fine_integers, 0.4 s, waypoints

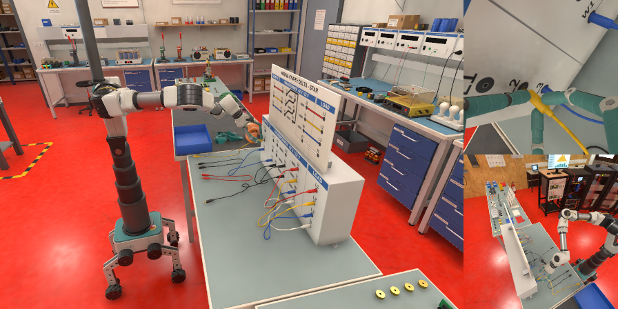R 769 -136 968, 59 -2 -81, -81 2 -59, 15, tips 0 -21 199, 10 2 196, -10 1 196. Base. Camera 248 -1415 1619, 24 85 -48, 96 -28 -1
76945,-13621,96801,-18333,18912,-6196,1485,0,-2090,19901,1005,178,19606,-1030,114,19611,0,0,0

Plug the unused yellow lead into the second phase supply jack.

78063,-13779,96905,-18325,18917,-6198,43,0,-2084,19899,-781,-101,18935,765,-63,18951,-1,0,1
